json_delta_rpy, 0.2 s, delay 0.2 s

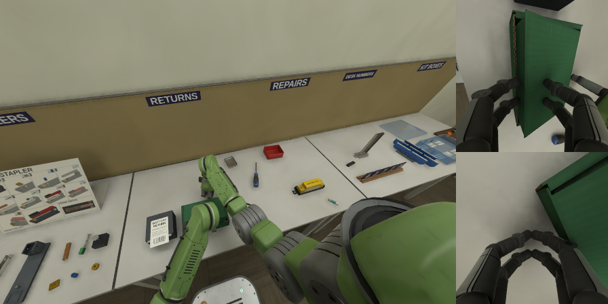R 564 -41 30, 0 9 -100, -87 50 5, 0, tips 19 -7 146, 18 6 145, -18 5 145, -18 -8 145. L 403 -10 94, 35 -1 -94, 94 0 35, 36, tips 18 25 146, 18 -27 147, -18 -27 147, -18 27 147. Base. Camera 111 -23 810, 68 -20 -71, -28 -96 0

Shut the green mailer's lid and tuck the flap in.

{"right": {"position": {"x": 0.3, "y": 0.3, "z": 0.6}}, "left": {"position": {"x": -2.7, "y": 0.0, "z": -5.8}, "rotation": {"roll": -0.2, "pitch": 2.7, "yaw": -0.1}, "grip": 0.31, "thumb": {"thumb_x": 0.0, "thumb_y": 1.3, "thumb_z": -0.3}}}
